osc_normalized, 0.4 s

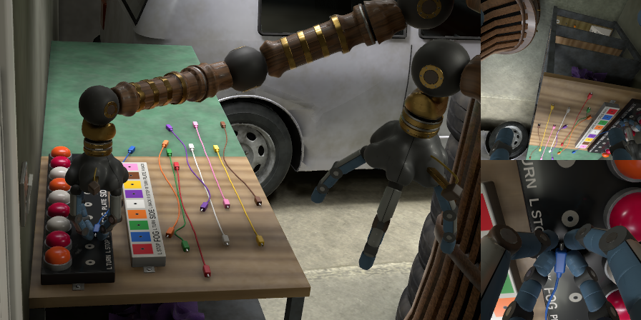R 834 -77 50, 1 8 -100, 64 -77 -6, 17, tips 0 -18 179, 18 0 179, 1 19 179, -19 -2 179. L 395 368 322, 5 -20 -98, 53 83 -15, 195, tips 0 110 179, 110 0 179, 0 -110 179, -110 0 179. Base. Camera 891 1336 885, -23 -88 -42, -97 21 10

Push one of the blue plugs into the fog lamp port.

[-0.005, 0.011, -0.019, -0.005, 0.002, -0.099, 0.98, 0.000, 0.000, 0.000, 0.000, 0.000, 0.000, -0.007, -0.008, -0.004, 0.006, 0.007, -0.002, 0.000, 0.000, 0.000, 0.000, 0.000, 0.000, -1.00, 0.000, 0.000, 0.000, 0.000, 0.000, 0.000, 0.000, 0.000, 0.000, 0.000, 0.000, 0.000, 0.000, 0.000, 0.000]
